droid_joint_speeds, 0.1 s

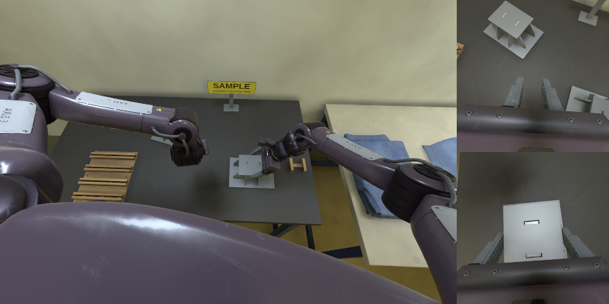R joints 60 13 -96 52 -48 17 -158, 492 32 898, -14 56 -82, 97 26 0, 92. L joints 73 52 -107 118 -71 -59 6, 435 255 1017, 50 29 -82, 50 -87 0, 30. Torso joints 931. Base. Camera 122 21 1625, 48 15 -87, 29 -96 0

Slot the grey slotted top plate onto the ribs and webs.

[-0.01, -0.04, -0.02, -0.07, 0.01, 0.02, -0.01, 0.26, 0.00, 0.01, 0.00, 0.00, 0.01, 0.00, -0.01, 0.73, 0.000, 0.000, 0.000, 0.00]
